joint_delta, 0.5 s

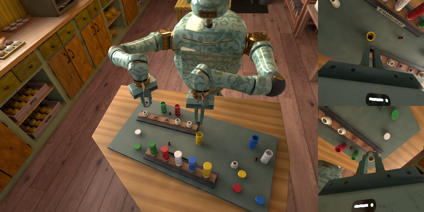R joints 115 37 -79 88 152 -139 -119, 553 -206 177, -1 0 -100, 72 -69 0, 20. L joints 104 15 -76 96 116 -128 -51, 560 31 116, 34 4 -94, 11 -99 -1, 10. Torso joints 210. Base. Camera 1092 89 808, -62 -27 -74, -29 95 -11

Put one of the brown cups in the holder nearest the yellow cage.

R499500501501498501500495 L486432473504483506570498 B500500500
